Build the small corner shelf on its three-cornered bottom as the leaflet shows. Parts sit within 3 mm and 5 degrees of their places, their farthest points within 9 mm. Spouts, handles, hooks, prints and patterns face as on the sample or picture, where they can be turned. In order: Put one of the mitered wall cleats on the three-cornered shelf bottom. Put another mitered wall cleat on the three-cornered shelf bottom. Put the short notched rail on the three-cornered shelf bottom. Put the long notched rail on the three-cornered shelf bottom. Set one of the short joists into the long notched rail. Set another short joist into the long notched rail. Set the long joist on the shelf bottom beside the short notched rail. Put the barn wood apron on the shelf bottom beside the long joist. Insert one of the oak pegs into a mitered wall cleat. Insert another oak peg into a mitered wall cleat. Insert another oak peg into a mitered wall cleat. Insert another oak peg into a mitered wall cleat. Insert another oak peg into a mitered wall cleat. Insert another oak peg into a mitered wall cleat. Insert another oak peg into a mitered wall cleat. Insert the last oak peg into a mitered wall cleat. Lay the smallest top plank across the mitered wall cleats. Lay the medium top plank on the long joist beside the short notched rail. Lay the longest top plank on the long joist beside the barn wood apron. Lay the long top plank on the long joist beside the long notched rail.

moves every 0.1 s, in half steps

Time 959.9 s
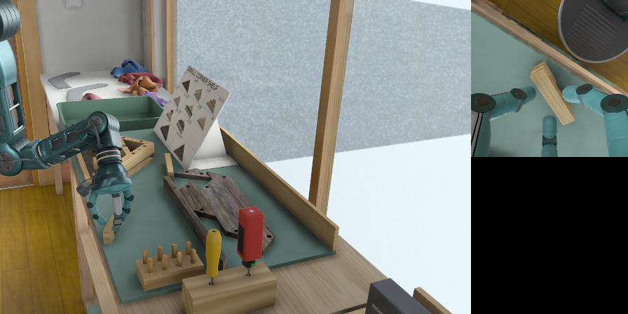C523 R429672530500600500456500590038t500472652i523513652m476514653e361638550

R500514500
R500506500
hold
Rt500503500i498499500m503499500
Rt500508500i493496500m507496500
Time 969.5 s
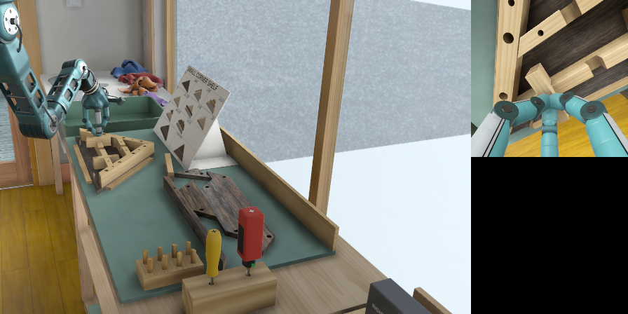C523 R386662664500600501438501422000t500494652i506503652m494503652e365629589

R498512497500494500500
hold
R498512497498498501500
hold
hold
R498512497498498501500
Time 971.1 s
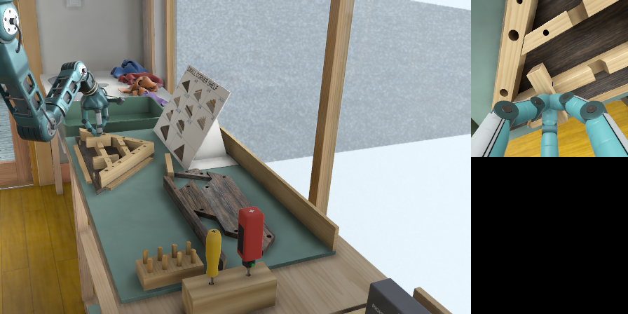C523 R386663664501600505444505417000t500494652i505503652m494503651e365630586

hold
hold
R498516497
R499510498498500501500
R500502500500500500500
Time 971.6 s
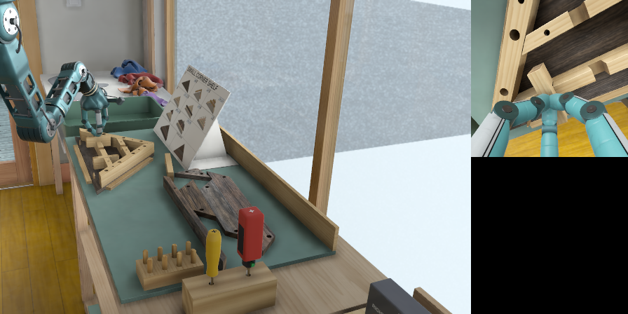C523 R386663664502600505445505417000t500494652i505503652m494503651e365630586

R503496500
R508494504
R516494508
R520496509
R519500508
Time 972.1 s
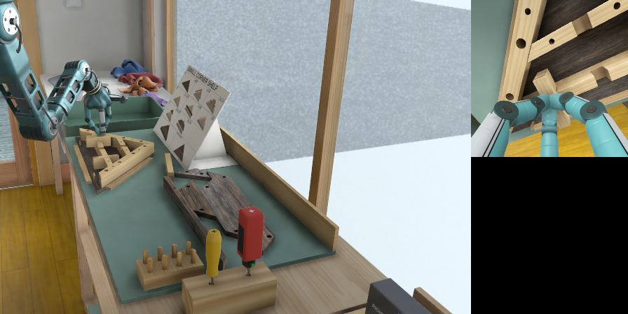C523 R389662665502600505445505417000t500494652i506503652m494503651e366630587

R514504504
R504504502
R497504500t500518489i479488484m520488485
R496506498t500511494i486492491m512493492
R498508497t500504497i495497497m504498497
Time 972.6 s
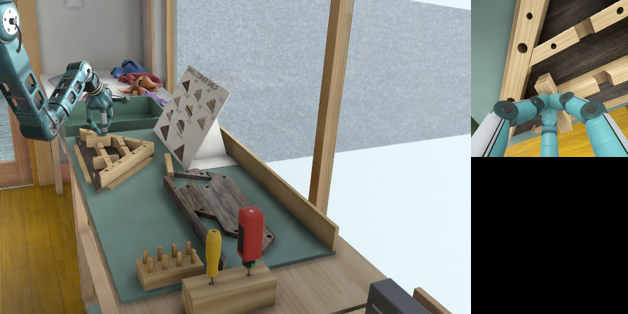C523 R390663665502600506445506417000t500494653i506503652m494504652e366630587

R498506497t500502498i498499498m502499498
R498508497m502499498
Rt500503498
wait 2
R496506498
R495508497
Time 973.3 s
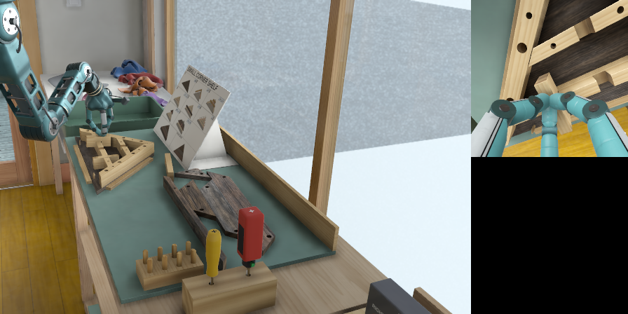C523 R390663665502600506445506417000t500493652i507504651m493504651e366630587

R493508495
R493508495t500503498
hold
hold
Ri498499499
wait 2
R499502498500500500500t500502499
R502496499
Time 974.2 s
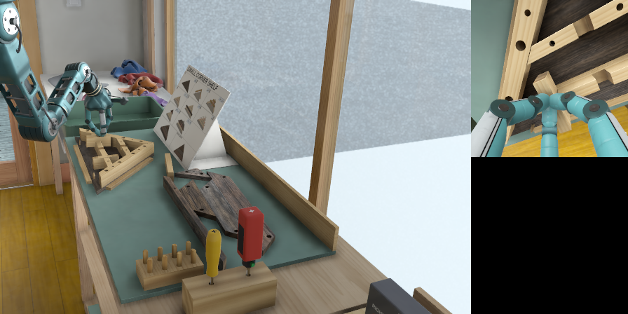C523 R389663665502600506445506417000t500492652i507504651m493504651e366630586

R503494500t500496500i503502501m497501501
R501494502t500486500i512507501m489506501
R494496502495504504500t500480500i518510501m484509501
R488498502492508509500t500483501m485508501
R487498503489508512500
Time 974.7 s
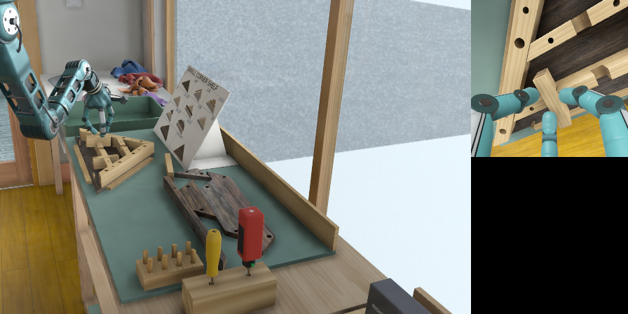C523 R388662665499600503442502418033t500474652i522512652m480512652e366629589

R487500503489508512500t500498500i503502500m496502500
R491500502
Rt500501500
R499500498i499500500
hold
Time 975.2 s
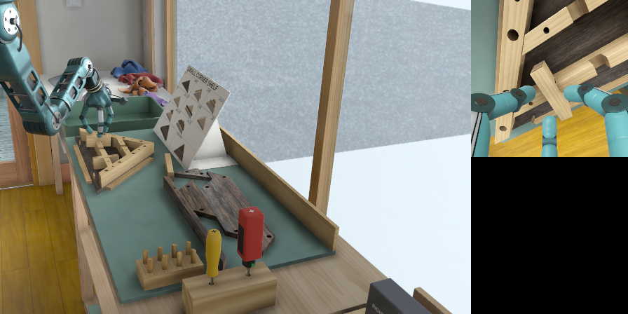C523 R386662665494600498440495420039t500472652i525514653m476514652e367627592

Rt500501500i499499500m501500500
R500508500
R500516500
R499520498
R499518498
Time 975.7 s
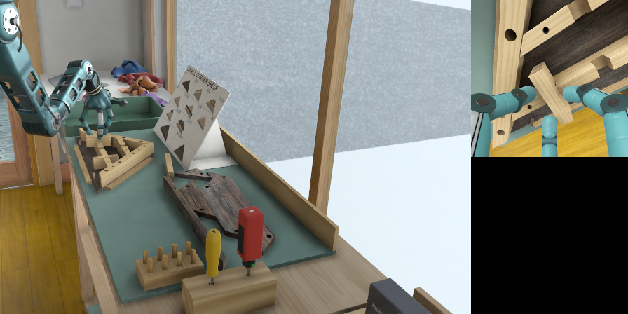C523 R386664665494600498440495420038t500473652i524514652m477513652e367628591

hold
R500504500
hold
Rt500505500i495497500m504498500
Rt500511500i490494500m509495500
Rt500512500i489494500m510494500
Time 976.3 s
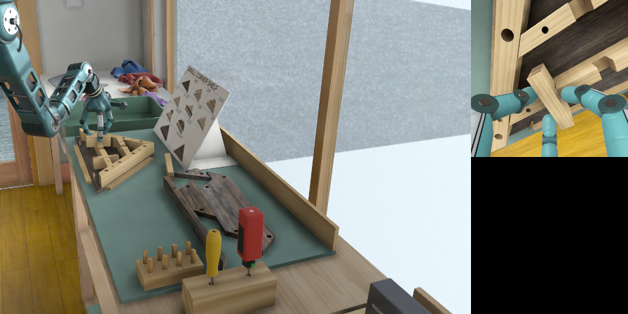C523 R386666665494600498440495420030t500477653i520512653m479512653e366628590

Rt500500499i499499499m501499499
Rt500501497i496498496m503498497
Rt500503496i493496494m506497495
Ri495497496m504498497
Rt500505499i493496497m505497498
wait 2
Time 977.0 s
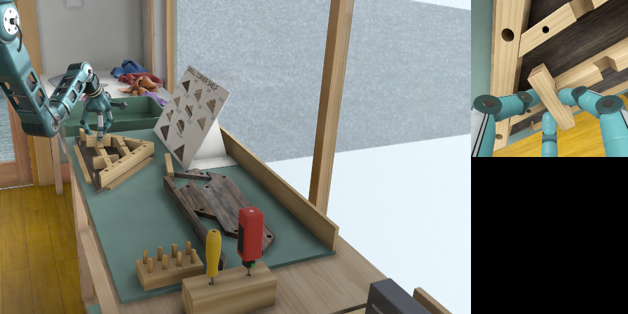C523 R386666665494600498440495420024t500480652i518510652m482510651e366628590

hold
R499498498499500498500t500507497i489493495m510495496
R496498498501498494500t500510496i486491493m513493494
R493500498502498493500
R492500496502496493500i485491492m512493494
R493502495i484491492
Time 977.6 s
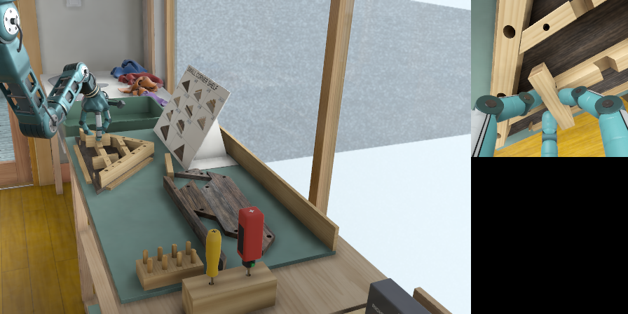C523 R385666665499600499441499419021t500482651i518510652m484509651e365629589

R495504497502498496500t500509496i483490492m513493494
Rt500510495i481489490m515492492
Rt500512494i479487488m517491491
R498502497i478487487m518491490
Rt500512494i478487487m518491490
R498502497498500501500t500514493i476485485m520490488
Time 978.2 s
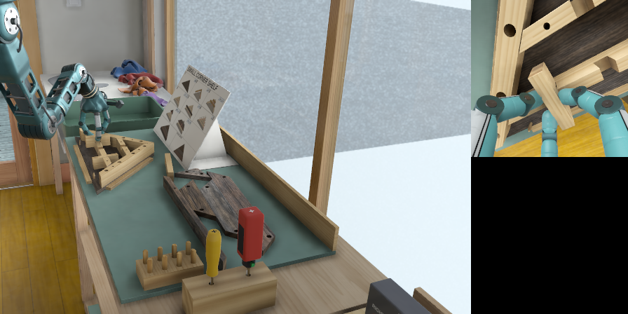C523 R385666665501600500441501419020t500483651i518510652m485509651e364629588

R498502497498500504500t500515492i474484483m522490487
R498502497496500508500i473484483m522490487
R498502497495500509500m522490486
R498502497495500509500i474485484m522490487
R498502497496500511500m522490487
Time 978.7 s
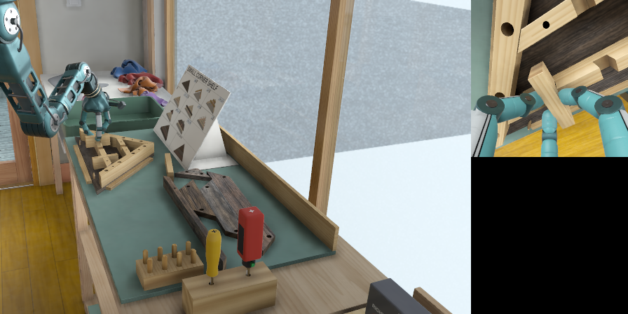C523 R385666665495600497441495419019t500485650i518510652m485508651e366628590

R496502495496500511500t501514493m522491487
R496502495496500511500t501514493m522491486
R496502495496500511500t501513493m522491486
Rt501513493m522492486
Rt501513493m522492486
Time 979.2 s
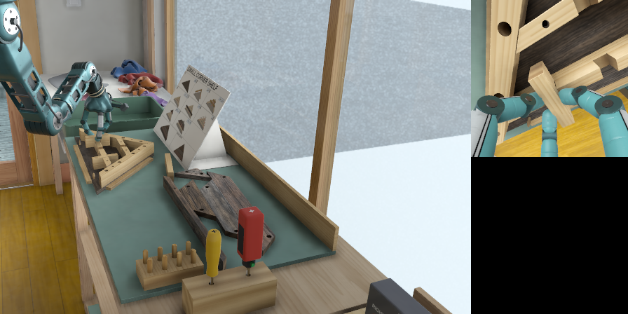C523 R385666665489599495442489419018t500485650i518510652m486508651e368627592

Rt501513494i474484483m522492486
Rt501512494m522493487
Rt501512494m522493487
R491504495499500498500t501512494m522493487
R489506493500500497500t501512494m522493487
R485506491502498496500t501512494m522493487
R485508491502500496500t501512495m522494487
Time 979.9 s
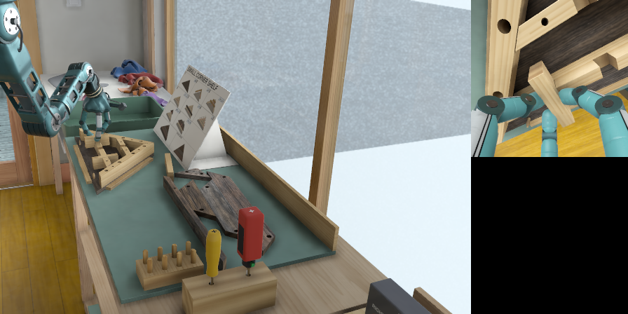C523 R384666665492600497442493419018t500485649i518510652m486508650e366628591

R487506493t501512495m522494487
R489506493498500501500t501511494m522494487
Rt501511494i473484482m521495487
Rt501511494m521495487
Rt501510495m521496488
R496506495497500505500t501510495m521496488
R499508498495500509500t501510495m521496488
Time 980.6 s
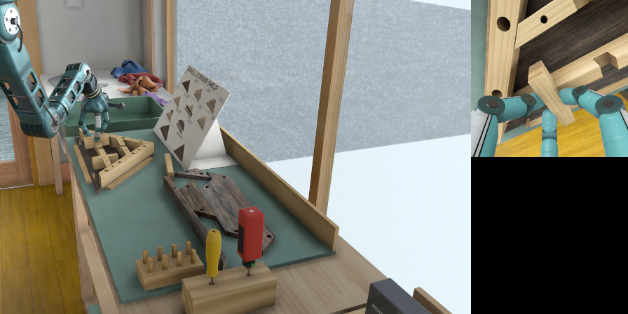C523 R383666664493600497442493419017t500486649i518511652m487508650e366628590

R503508500493500511500t501510495m521496488
R504510502494500512500t501510496i472484482m521497489
R507510502494500512500t502509496m521497489
R506510501494502512500t502509496m521497489
R503510500t502509496m521497489
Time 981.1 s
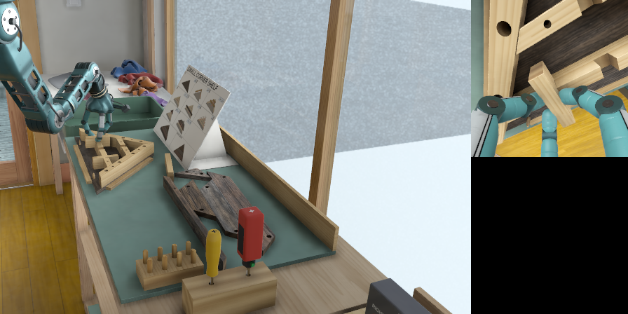C523 R385667665485599493443486419017t500486650i518511652m487508650e369626593

Rt502509496m521498489
Rt502509495i472484481m521498489
R499508498t502509495m521498489
Rt502509496m521499489
R500504497t502509496m521499489
R500500497500500500500t501506497i478487487m514496493
Rt500502499i492495497m506500498
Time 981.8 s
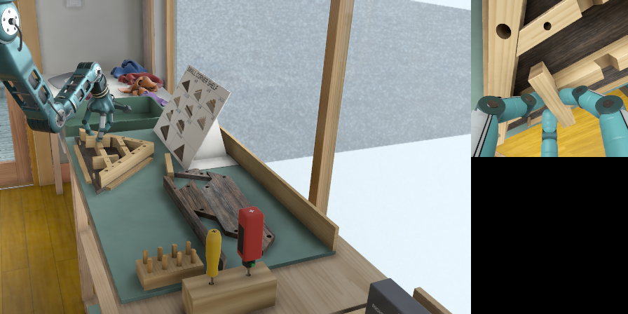C523 R385667665483598493443484420017t500486650i518511651m487508650e369626594

Rt500499500i500500501m499500500
Ri501500500
Rt500498500i501501500m499501500
Rt500498500i501501499m498501500
Rt500497500i502501500m497502500
Rt500496500i502501499
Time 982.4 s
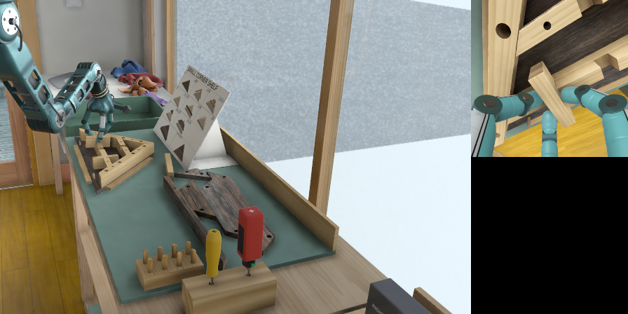C523 R385667665483598493443484420024t500482650i521512652m484509650e369626593

Rm497502500
hold
R502498499i499499500m498501500
R500490500
R500482500
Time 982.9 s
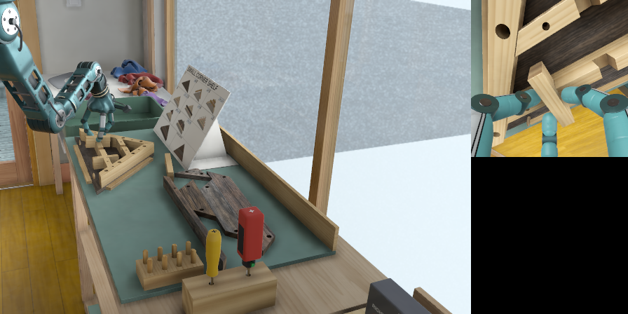C523 R385666665483598493443484420028t500479650i522513651m482511650e369626593

R500474500
R500472500t500497502i500500501m498501502
R500476500502500496500t500499502i498499501m500500502
R500486497502500493500t500500502
R499494496504500489500t500503501i497498500m503498501
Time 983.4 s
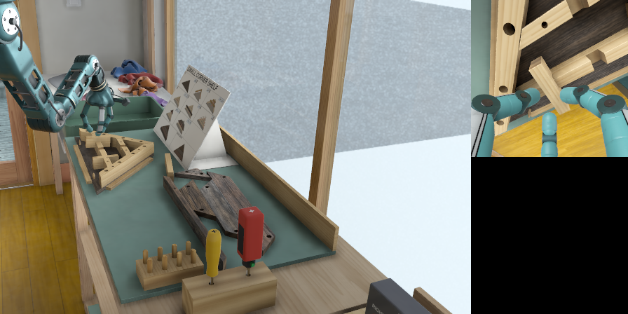C523 R385661665486599494442487420028t500478652i520512652m481511652e369625594

R501498494506500485500t500504500i496498500m504498500
R501500494508500484500t500504500i496498500m504498500
R502502496506498485500t500504500i496498500m504497500
R502506496506498488500t500504500i496498500m504498500
R503508498504500492500t500504500i496498500m504498500
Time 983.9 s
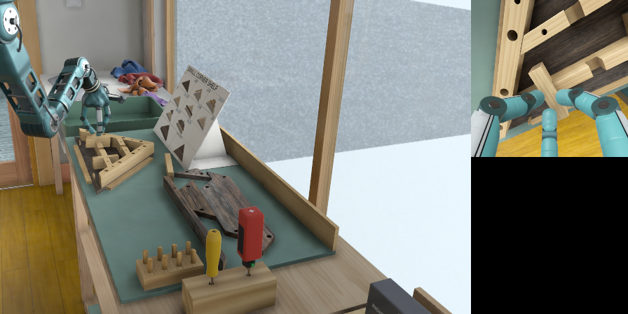C523 R386661664499600500442499419015t500485652i515509652m486508652e366628590

R500506497502500496500t500504500i496498500m504497500
Rt500504500i496498500m504498500
Rt500504500i496498500m504497500
Rt500504500i496498500m505497500
Rt500504500i496497500
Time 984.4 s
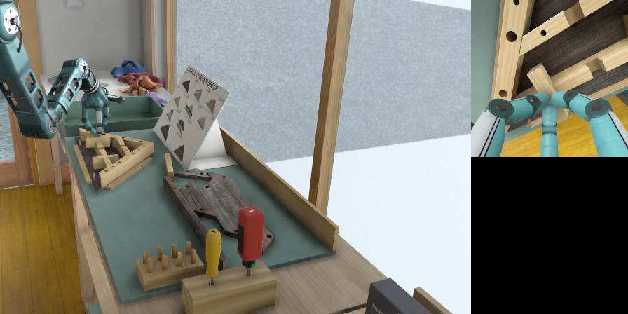C523 R386662663500600500442500419003t500491652i509505653m492504653e365629589

R500502500t500504500i496497500m505497500
R497510500t500505500i495497500
R496522498t500502499i497498498m504498498
R496530495t500505497i494496496m507496496
R499540496t500506497
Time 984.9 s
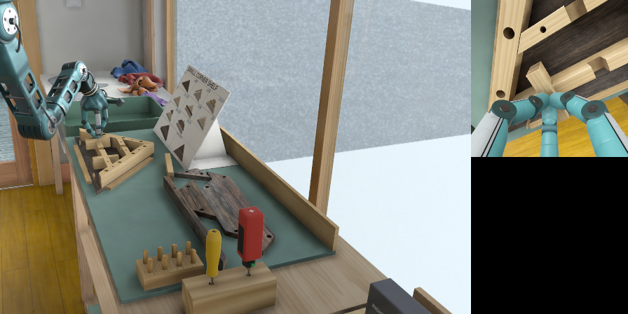C523 R385664663500600501442501419000t500492653i507504653m494503653e365629588

R502546496t500513493i484491490m517490489
R502544493t500521487i475485481m526485480
R502534493t500524484i471483476m530482475
hold
hold
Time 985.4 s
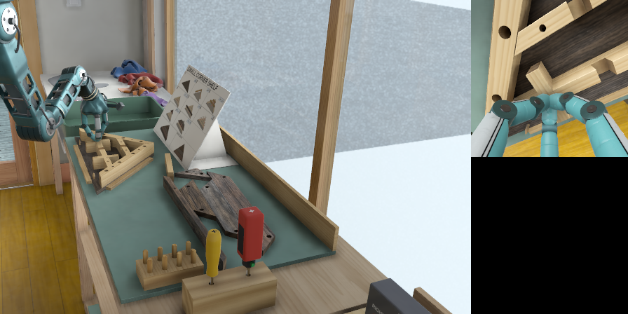C523 R385667663500600502442502419000t500494652i506503652m495503652e365630586

R500516497497500500500t500523485
R500504500500500500500
R500500500
R500496500
R502482499500502500500
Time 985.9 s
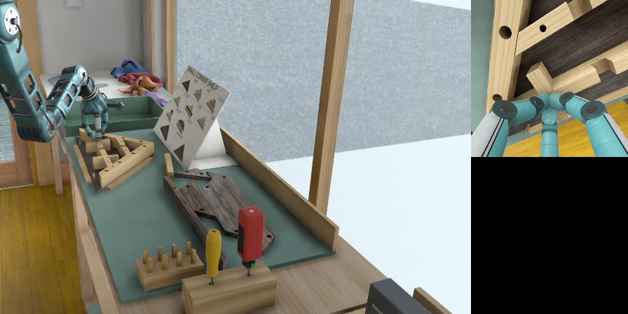C523 R385667664500600502442502419000t500494652i506503652m495503652e365630586

R508466497500506500500
R531468488500522500500
R557484475498540501500m529483476
R575500466498554501500t500515491i480489485m521488484
R585508463497560500500t500500497i497498495m503498495
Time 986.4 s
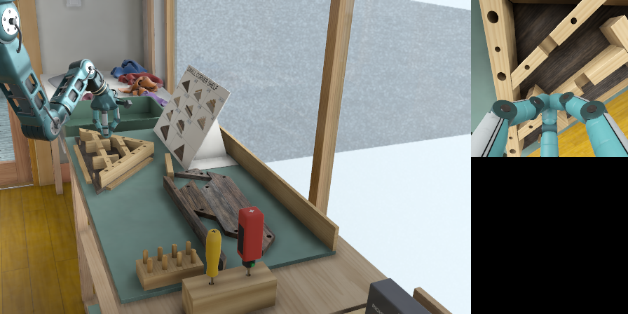C523 R397662658500600502420501440000t500493652i506503652m495503652e367629587

R587508462497562500500t500489500i509505500m491505500
R587502462498564501500t500488501i510506501m489506501
R584500461498564501500
R584502461497564500500t500496501m495503501
R584504461497564500500
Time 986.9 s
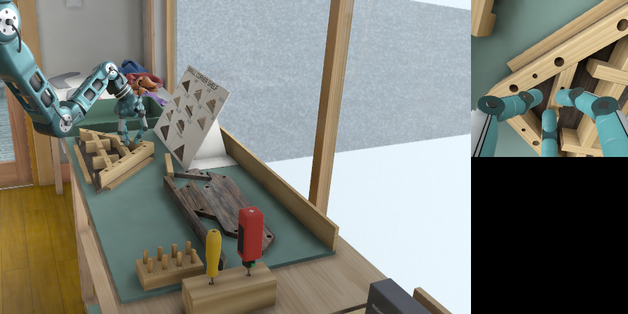C523 R419663648499600500400499492020t500481653i516509652m484509653e375627589

R583504460497564500500t500498500i503502500m497501500
R583504460499562498500t500493500i507504500m493504500
R582508458499562498500t500491500i507504500m492504500
R582512458499564498500i506503500
R582512458499562498500t500497500
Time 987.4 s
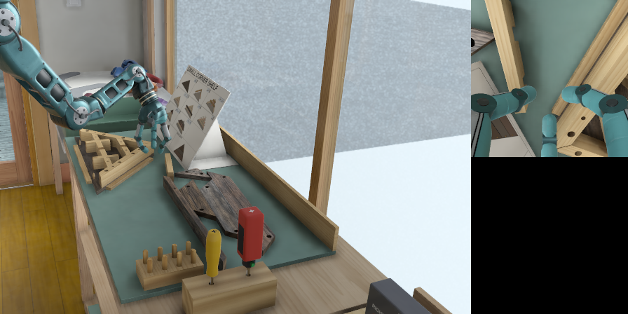C523 R440665638499600500412499547037t500473653i523513652m477513653e387622593

R576510460499558498500
R565508463500550497500
R549506471502538499500
R534502481500526500500
R515500490500514500500
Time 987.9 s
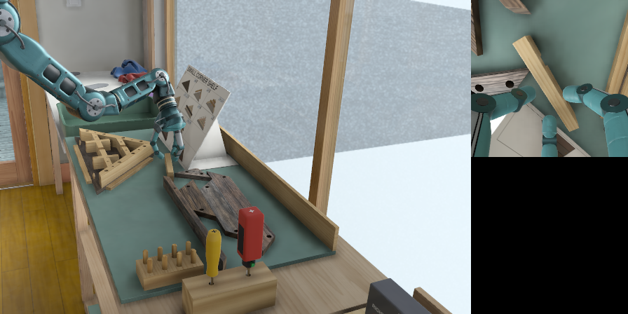C523 R454667630500600500434500575038t500472653i524514652m476514653e398615594

hold
hold
hold
R501510502
R501522502
R500530500
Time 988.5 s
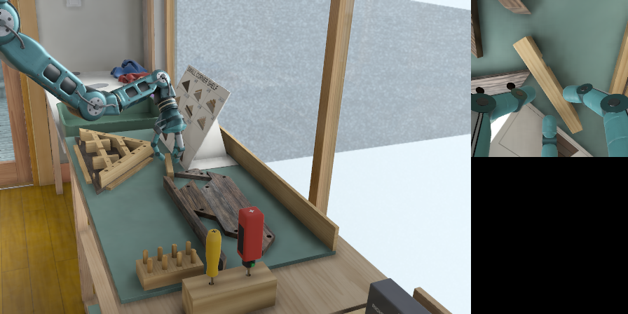C523 R454668630500600500435500576038t500472653i524514652m476514653e398615594

R500530500
R500528500
R500520500
R500512500
hold
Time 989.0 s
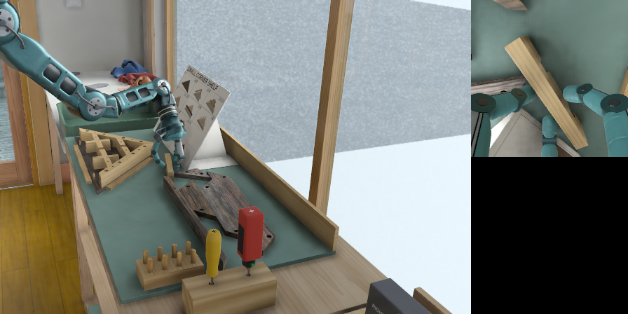C523 R454674630500600500435500576038t500472653i524514652m476514653e398615594

hold
Rt500503500i498499500m503498500
Rt500509500i493496500m508495500
Rt500513500i490494500m511494500
Rt500506500i494497500m505497500
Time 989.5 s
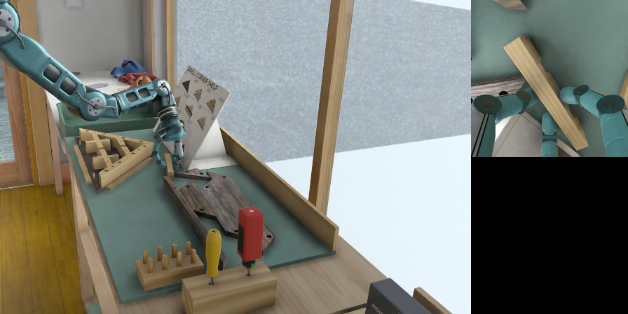C523 R454675630500600500435500576026t500480653i519511653m482510653e398615594

Rt500503498i495497497m505497497
Rt500505496i490494494m508495494
Rt500508495i488493493m511494493
Ri489494495
Rt500506497m509495496
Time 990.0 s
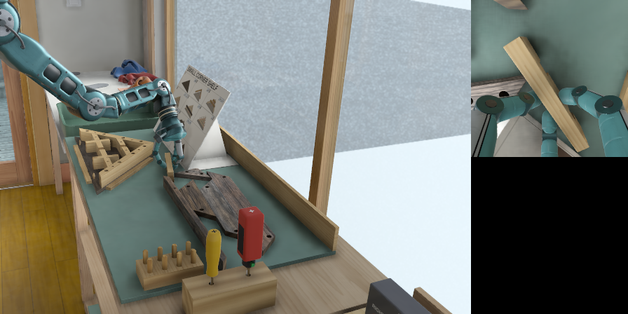C523 R454675630500600500435500576021t500482651i518511652m485509651e398615594

hold
hold
R500482500
R497464502500498500500
R485446510500484500500
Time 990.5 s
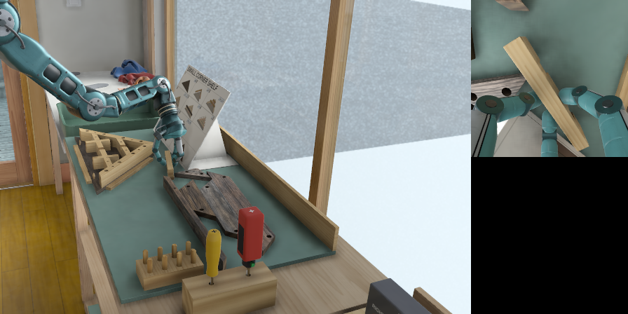C523 R454671630500600501434500575021t500483651i519511652m485509651e398615594

R466438519500468503500
R450444527501452504500
R437460530502442506500
R431474526502436503500
R433480525501434502500
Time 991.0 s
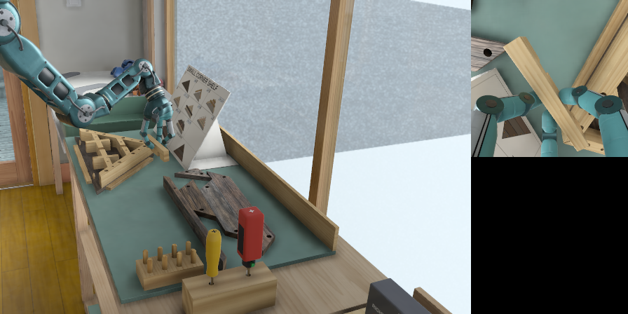C523 R443660636497600501412497547021t500483651i519511652m485509651e389621592

R433484522500432500500
R433486522500432500500
R433490522500434500500
R435494524500434500500
R436496523500434500500
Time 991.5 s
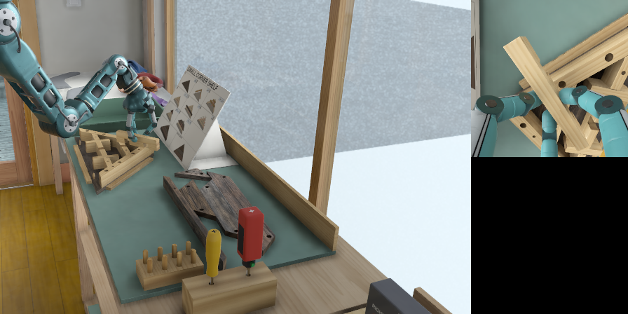C523 R426656642498600499401498489021t500483651i519511652m485509651e379627588

R436498523500434500500
R433496525500434500500
R433496528502434499500
R436496525503440500500
R442502523503448500500
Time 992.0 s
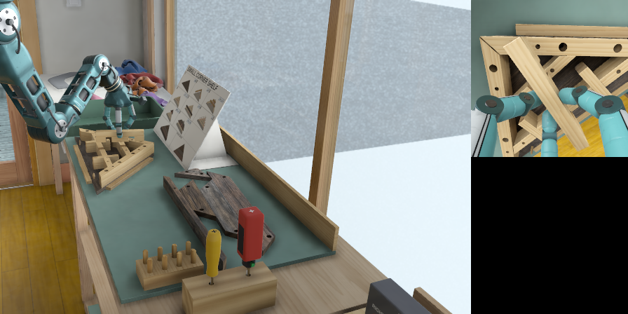C523 R409655648500600498423499436021t500483651i519511652m485509651e373630584

R458516518503462500500
R477526510502478499500
R491520502500490500500
R497508500
R500502500501500502500
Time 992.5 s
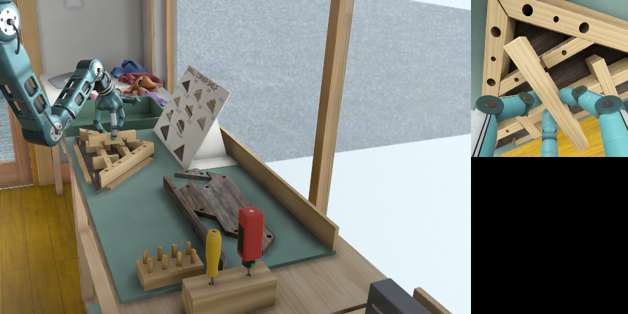C523 R401659652501600499442500419021t500483651i519511652m485508651e370631582

hold
hold
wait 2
Re499492496
R500500500e497482492
Re496476488
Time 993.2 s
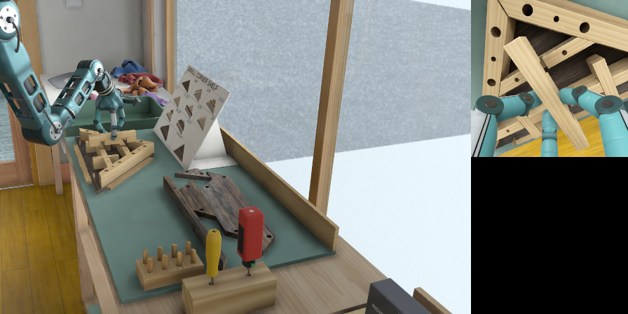C523 R401659652500600500441500419021t500483651i519511652m485508651e370630581

R500502500e494472487
Re494468487
Re494464487
Re494464487
Re496462488
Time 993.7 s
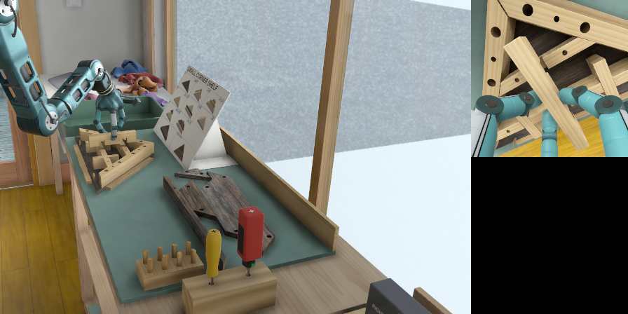C523 R401659652500600500441500419021t500483651i519511652m485508651e369621578

Re496464488
Re497464490
Re497470492
R500498500e498474494
Re499482496
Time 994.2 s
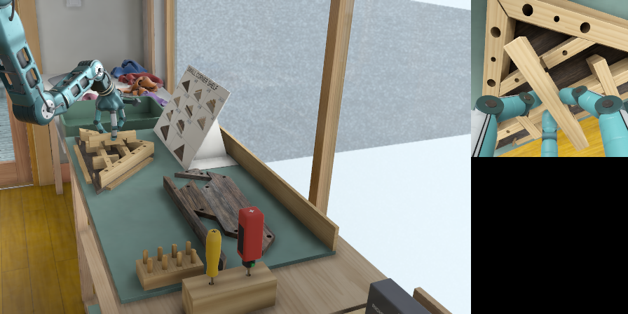C523 R401660652500600500441500419021t500483651i519511652m485508651e368613576

hold
hold
hold
hold
R498500501496500498500
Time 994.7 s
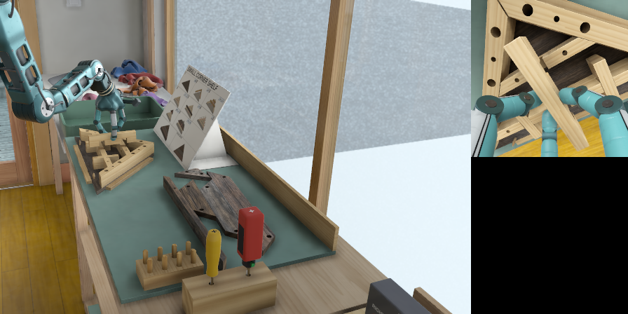C523 R401660652500600500441500419021t500483651i519511652m485508651e368612576

R497504500492500496500
R497512502490498497500
R497520502493498498500
R498524501496500498500
R499524498
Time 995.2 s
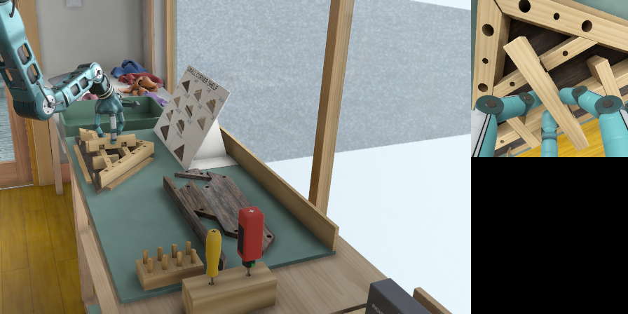C523 R401664652502600493442496419020t500483651i519511652m485508651e368611579

R502514499
hold
hold
R499506498499498498500
R499510498
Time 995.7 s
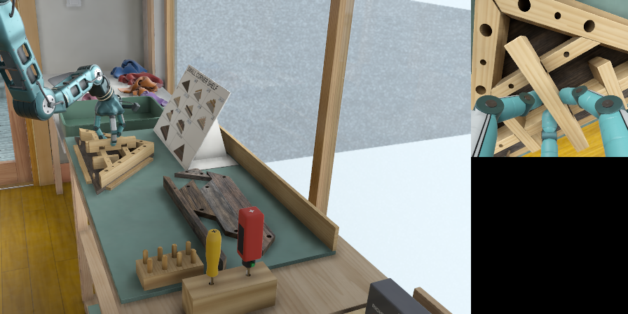C523 R400665652503600493442496419020t500484650i519511652m486508651e368611579

R499514498
R502514499t500504499
hold
hold
R500506500498500501500
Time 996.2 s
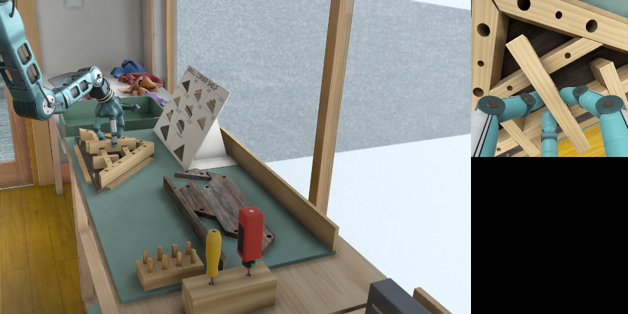C523 R401666652503600493442497419019t500485650i520511652m486508651e368611579

R499506498m507497497
Rt500504498i484491492m510495495
R499510498t500510495i477487487m517491490
R500512500t500513493i474485484m520490488
R500514500i475486485
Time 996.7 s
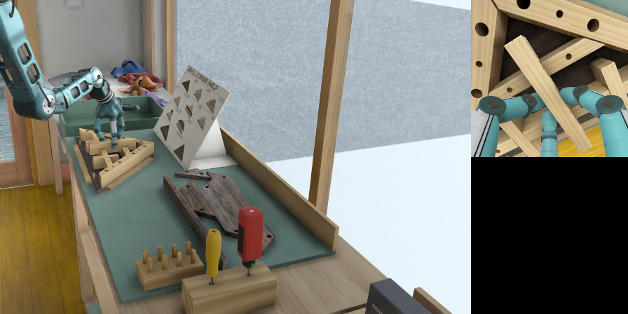C523 R401667652503600493442496419016t500487649i520511652m488507650e368611579

R500514500
R499516498
R499514498
hold
hold
